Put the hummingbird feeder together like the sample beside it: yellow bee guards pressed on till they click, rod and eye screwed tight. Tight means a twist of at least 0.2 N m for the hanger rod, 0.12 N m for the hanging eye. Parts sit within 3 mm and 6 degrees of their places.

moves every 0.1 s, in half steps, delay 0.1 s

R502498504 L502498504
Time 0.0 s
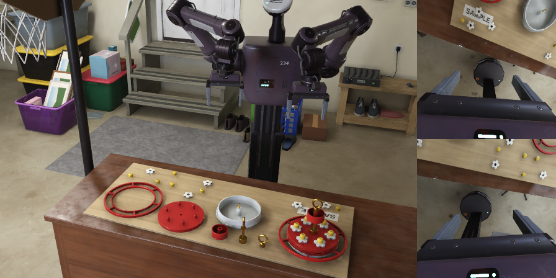C527 R517665640500600500400500506110e472590703 L588664607500600500400500506110e639589666

B503502496
B510507487
B520513475
L506504495 B529519463
R506502490 B537523454
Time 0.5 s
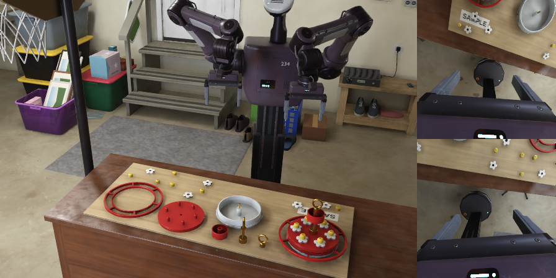C527 R514665638500600500401500513110e475590701 L583663599500600500401500514110e638590653

B542526448
B544527445
B544527445
B541525448
B535522455
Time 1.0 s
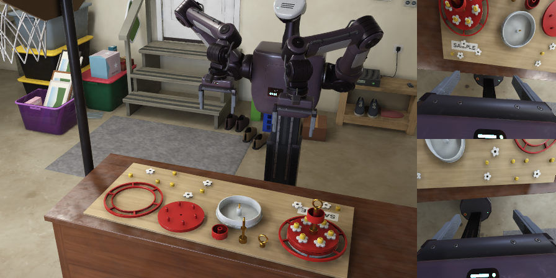C527 R508666625500600500406500533110e482590698 L568664574500600500406500533110e632589617

B528518464
B519512475
B509506488
hold
hold
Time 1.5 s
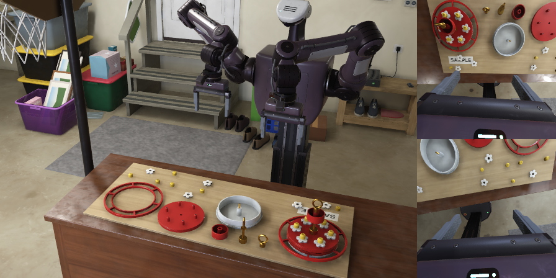C527 R505666622500600500409500541110e485590697 L560664566500600500409500541110e629589604

hold
hold
hold
hold
hold
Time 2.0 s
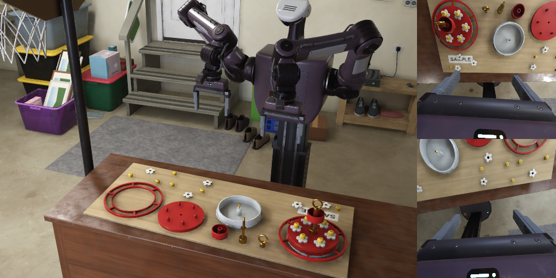C527 R504666622500600500409500541110e485590696 L560664566500600500409500541110e628589604

hold
hold
hold
R500498500
R496498497499502498500
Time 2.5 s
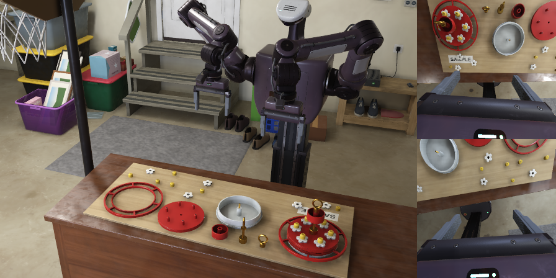C527 R504665623500600500409500541110e485590696 L560664567500600500409500541110e628589604

R490494498497504499500
R480490501495508498500
R472486503491510496500e492506524
R466484504490512494500e492508529
R459482503487516493500e490514532
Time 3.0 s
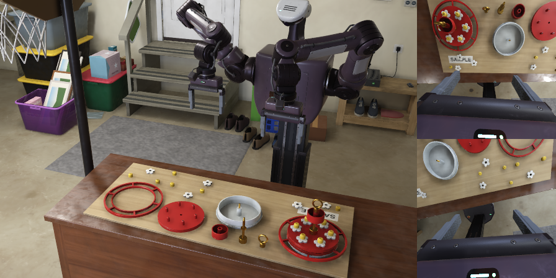C527 R498663622504600494412506547110e483592702 L560664567500600500409500541110e628589604

R451482505486518491500e485520537
R445482506485518490500e486524541
R439484509483520489500e485528544
R437486513482522487500e481536546
R438490515481522485500e478542545
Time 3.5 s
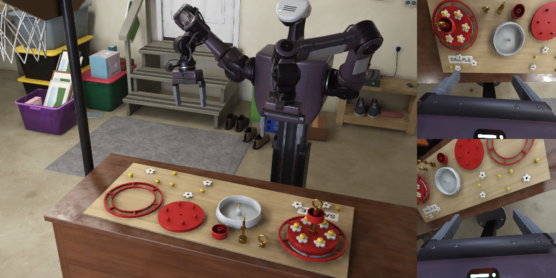C527 R481659624512597477424524561110e478600716 L560664567500600500409500541110e628589604

R436500515482520482500e478550545
R438508515481520481500e478556541
R441516513480518479500e477566537
R450526508481516476500e476572531
R458538502482514474500e474578520
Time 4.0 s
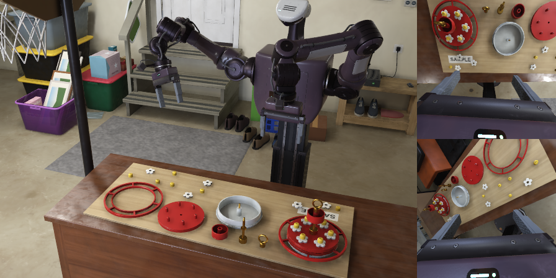C527 R464662627526586457443550566110e471618728 L560664567500600500409500541110e628589604

R468548494483510475500e475580509
R480556483484508474500
R496560471486504473500e475584486
R513566460487498475500e474584471
R527568448488494477500e478582457
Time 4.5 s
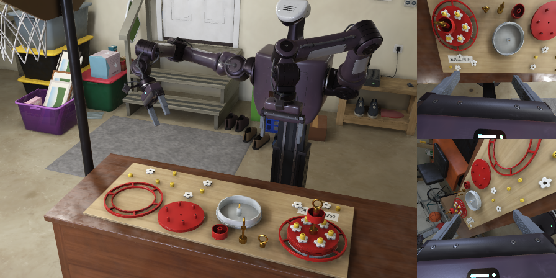C527 R459678620544570444462571559110e465641726 L560664567500600500409500541110e628590604

R544564437492490480500e478578441
R560564428493486483500e480574427
R575554418494480488500e484560414
R583550418498478492500e487544403
R591540419499476498500e495530399
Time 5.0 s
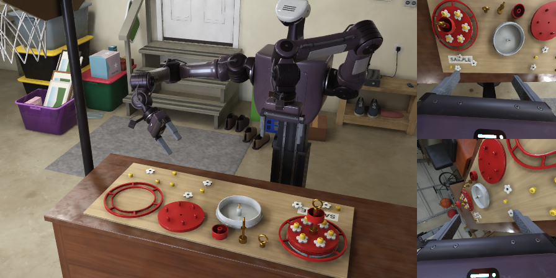C527 R475695599562559448465580549110e460658706 L560664567500600500409500541110e628590604

R597536422499474503500e500516396
R598532428500472509500e505502393
R593526436501472515500e511486395
R585522442501472520500e517476394
R575520449501474524500e522466400
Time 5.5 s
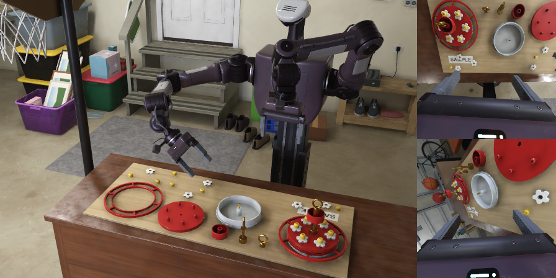C527 R500704580568566467446575538110e462657678 L560664567500600500409500541110e628589604

R564518455501476529500e529458408
R549514461501476531500e533450413
R534508466500478534500e536444422
R520504469499480537500e543438430
R508500471499482537500e543436439
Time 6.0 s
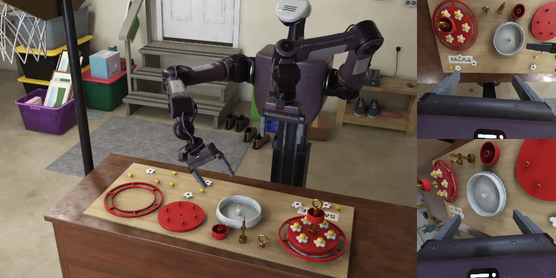C527 R512708568551584481419554523110e471643657 L560664567500600500409500541110e628589604

R496494471497486538500e545442447
R488486472497488538500e546448454
R481482476496490536500e545450461
R475480477495492534500e544450468
R473476478495492530500e542454473
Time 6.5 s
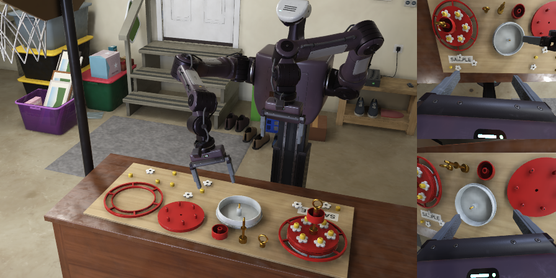C527 R507705560522596483404524512110e481628647 L560664566500600500409500541110e628589604

R473472483496494527500e540462477
R475472486497496524500e535468481
R477476487497498520500e530476484
R481478490498498517500e526482489
R486484494498498513500e521488489
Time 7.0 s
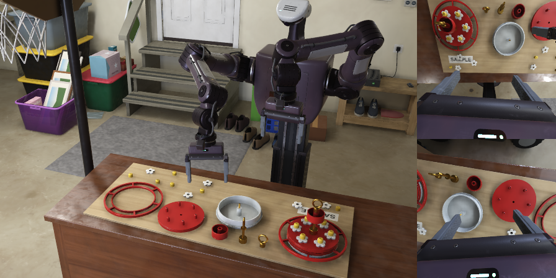C527 R500698556502598480400504508110e489619644 L560664567500600500409500541110e628589604

R492488497497498508500
hold
hold
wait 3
R505498504
hold
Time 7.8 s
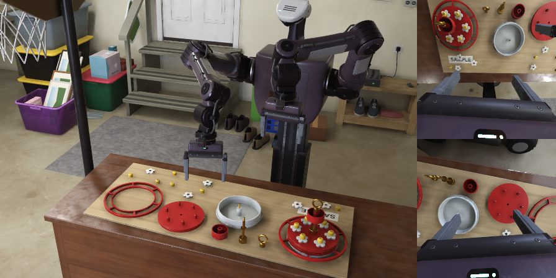C527 R499697555499598479400500507110e490617644 L560664566500600500409500541110e628589604

hold
R503500501500500500460
R510512488498500501500
R518528475496500502500
R525542457494500501500
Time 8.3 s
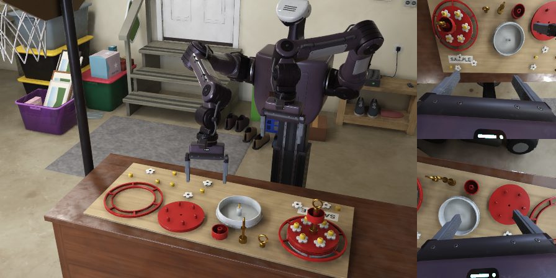C527 R501700552498598478400500507094e492619641 L560664567500600500409500541110e628589604

R532552445491500500500
R535558441491500500500
R535558441491500500500
R530562450492500502500
R523564463492500502500
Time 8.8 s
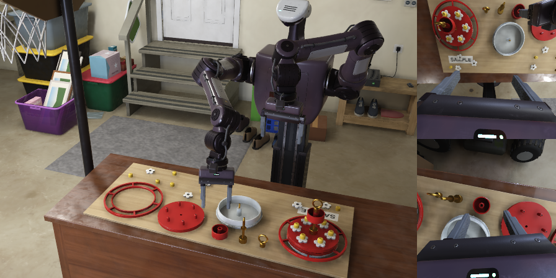C527 R509716536498596472400500507070e503632630 L560664566500600500409500541110e628589604

R514556479
R505540493
R502520499
hold
hold
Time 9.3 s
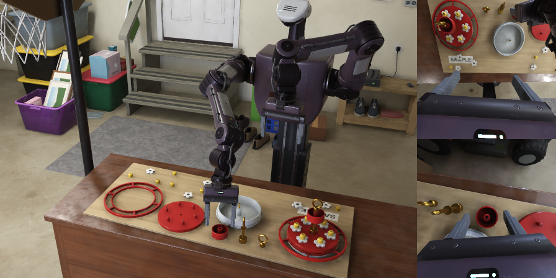C527 R511725532498595470400500507070e507640627 L560664566500600500409500541110e628589604

hold
hold
hold
R499498507
hold
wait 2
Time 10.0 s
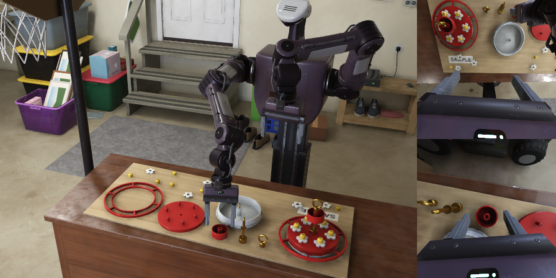C527 R511725533498595469400500506070e507639628 L560664566500600500409500541110e628589604

R500518504
R501538506e510524493
R502546508e512526494
R501536506
R501520506
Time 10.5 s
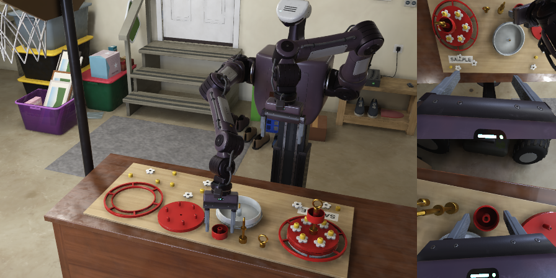C527 R511734533498595470400500507070e508643627 L560664566500600500409500541110e628589604

R501506506
hold
hold
R502498504500500500460
R502498504500500500460
R500498504500500500460
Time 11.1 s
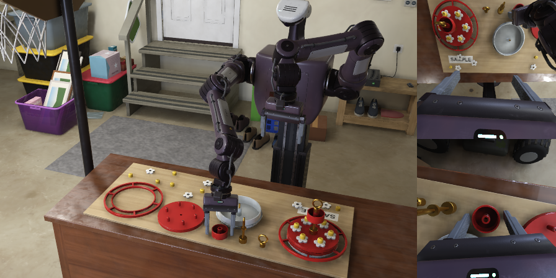C527 R511735533498595470400500507070e508644627 L560664566500600500409500541110e628589604

R500498504
hold
R501498506500500500460
R500498504500500500490
R500498504498500501490
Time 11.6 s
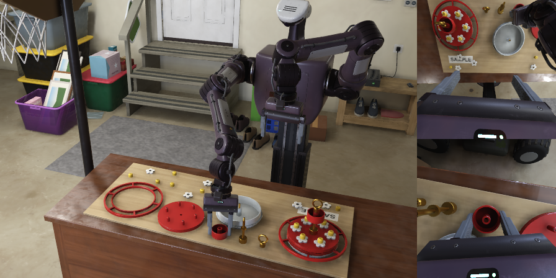C527 R511735533498595470400500507052e508644627 L560664566500600500409500541110e628589604

R500496504498500501490
R501484506
R500466504
R486446503
R471436504
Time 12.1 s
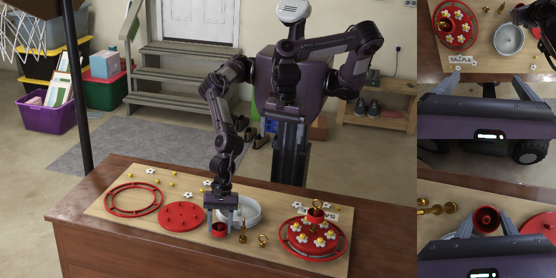C527 R511730533498595469400500506052e506640628 L560664566500600500409500541110e628589604

R456452503
R454482502
R470498502
R490500503
hold
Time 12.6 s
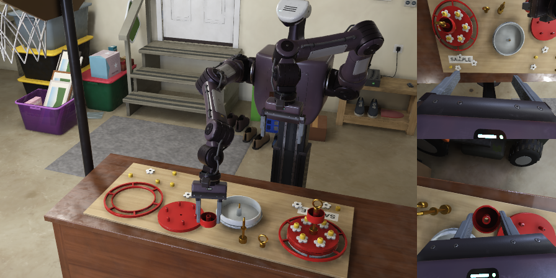C527 R502723533498595469400500506052e504638629 L560664566500600500409500541110e628589604

hold
hold
hold
R500510504
R500522504
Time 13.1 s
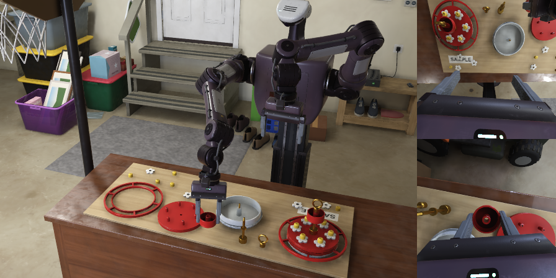C527 R502723533498595469400500507052e504639629 L560664567500600500409500541110e628589604

R500528504
R501526506
R503528505
R502526504
R503528505
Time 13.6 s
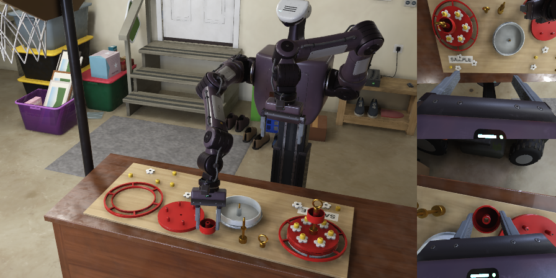C527 R501731533498595469400500507052e505644628 L560664566500600500409500541110e628589604

R501524506
R501514506
hold
hold
R500498504500500500513
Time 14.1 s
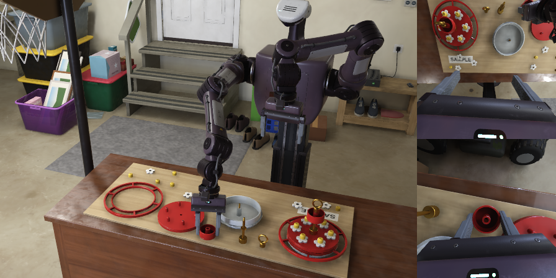C527 R501735533498595469400500507052e505646628 L560664567500600500409500541110e628589604

hold
hold
R503498505
hold
hold
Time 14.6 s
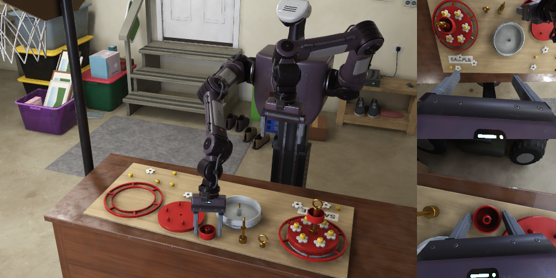C527 R502735533498595469400500507065e506646628 L560664566500600500409500541110e628589604

R500494504 L506500503500502500500
R500474504 L527508504496516502500
R497452508 L552518504491532505500
R488440524504498500500 L578528507487546509500
R474440545506496499500 L595534509486558512500
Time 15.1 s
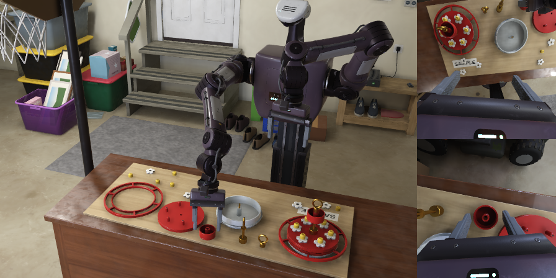C527 R500727534498595470400500506065e502640629 L570668567496600495420500560110e643590603

R457452565511494499500 L599536512487562514500e635540495
R442472582513490500500 L594538512490560515500e634564493
R434488589515490499500 L587546511491558514500e626584495
R431496588515490499500 L575554510493552513500e610598499
R433498587515490499500 L552552509496536509500e570578500
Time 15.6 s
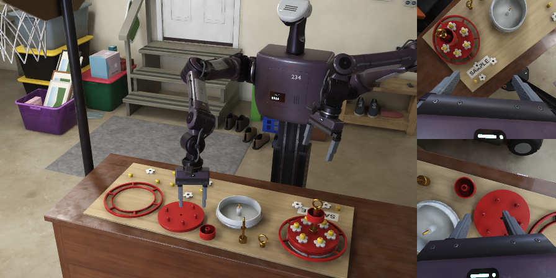C527 R485719555500598481400500498065e486631641 L595680569478597492464500593110e680609603

R434500589516490501500 L529544508497518504500
R432502590514490502500e463500537 L510524506498506501500
R432506590514490502500e467506536 L500506504500502500500
R431510588514490502500
R439514582514490502500
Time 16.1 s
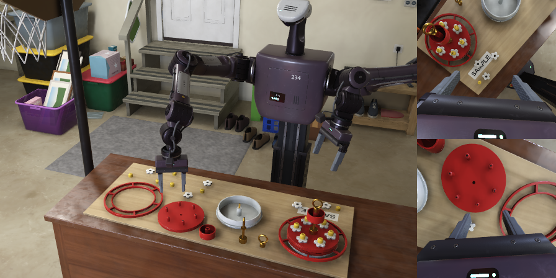C527 R466721578500600494401500488065e475629654 L599686570475597493472500596110e686616603

R457524561510492502500
R474526536505496502500
R489518517
hold
R502498504
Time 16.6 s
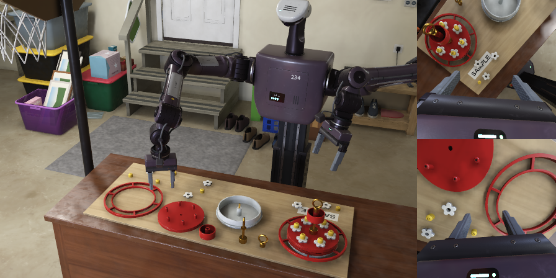C527 R459726587500600500401500484065e472631657 L599686570475597493472500596110e686616603

hold
hold
hold
L502498504
R502498499
L502498504
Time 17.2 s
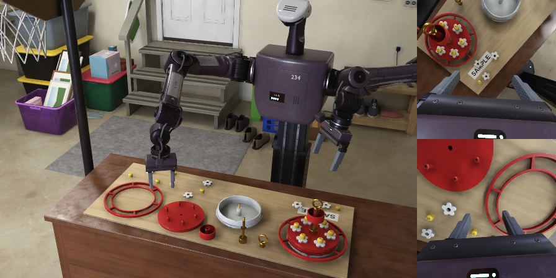C527 R459726587500600500401500484065e473631657 L599686570475597493472500596110e686616604

hold
hold
R500500504500500500460
R502500504500500500460
R501498502500500500460
hold
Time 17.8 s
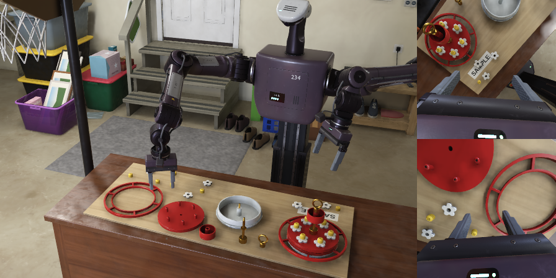C527 R459726587500600500401500484063e473631657 L599686570475597493472500596110e686616604

R501498502500500500460
R502498504500500500469
hold
hold
hold
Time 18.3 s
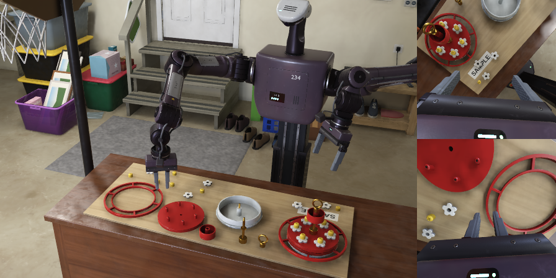C527 R460726587500600500401500484018e473631657 L599686570475597493472500596110e686616604

hold
R499510503
R499532503
R501546502500498500500e502540483
R501546502e503536485
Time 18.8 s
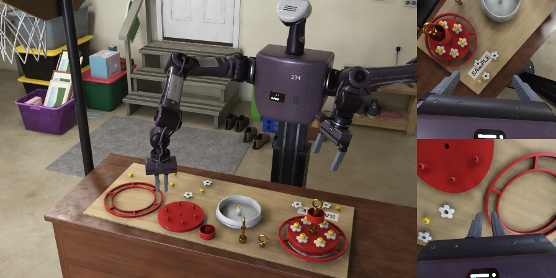C527 R459732586500600500401500483018e473635656 L599686570475597493472500596110e686616604

R499534503
R501514502
hold
R502498504
hold
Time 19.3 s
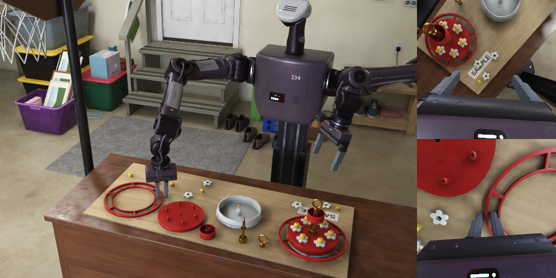C527 R459736586500600500401500483018e473637655 L599686570475597493472500596110e686616604

R501498502500500500482
hold
hold
hold
hold
hold
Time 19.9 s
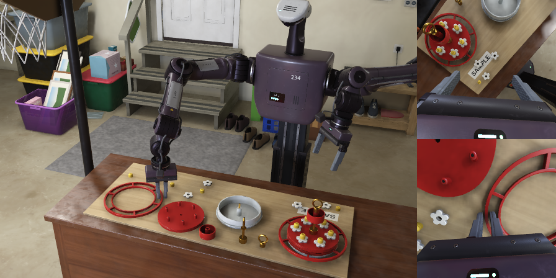C527 R459736586500600500401500483004e473637655 L599686570475597493472500596110e686616604

hold
hold
R502492504
R502482504
R508460503500496500500
R520434503500492500500
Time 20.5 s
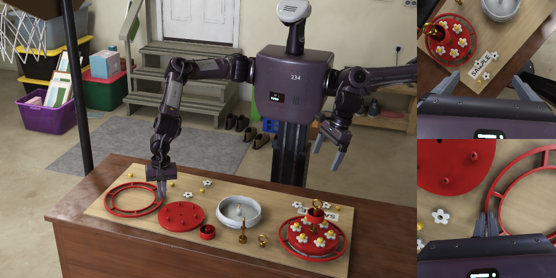C527 R459734587500600500401500483003e472635656 L599686570475597493472500596110e686616604

R541426501500484500500
R568436501500474500500
R588452499500468500500
R595468500501466502500e516474487
R597482499500464500500e519478481
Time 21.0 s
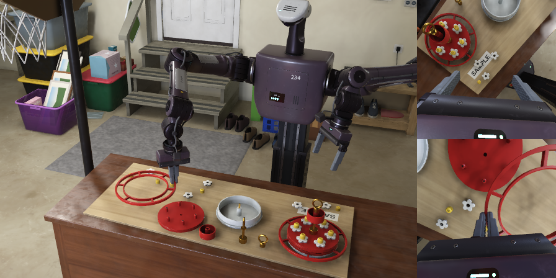C527 R476718586500600500408500462003e474626657 L599686570475597493472500596110e686616604

R595490500500464500500
R595496500500464500500
R595496500500462500500
R595498500499464498500
R595500500499464498500e533494464
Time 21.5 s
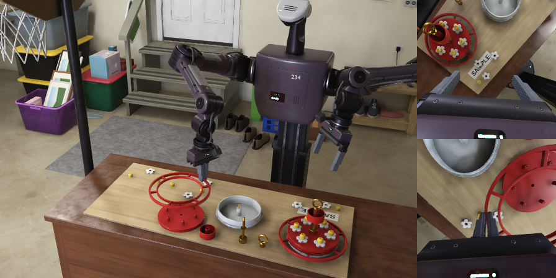C527 R502716585500600500427500432003e479623652 L599686570475597493472500596110e686616603

R595504500500464500500e540492461
R595506500500464500500e542496460
R592514499500464500500
R590524500500464500500
R575534501499472498500
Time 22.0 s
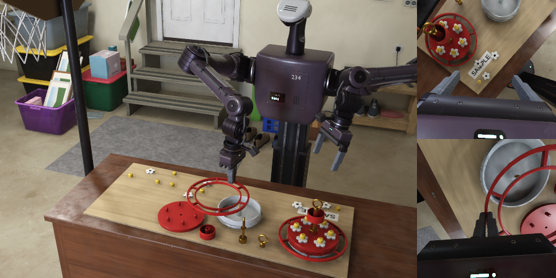C527 R528719584500600501454500411003e490623641 L599686570475597493472500596110e686616604

R547538500499482498500
R522530502
R504512503498498501500
hold
hold
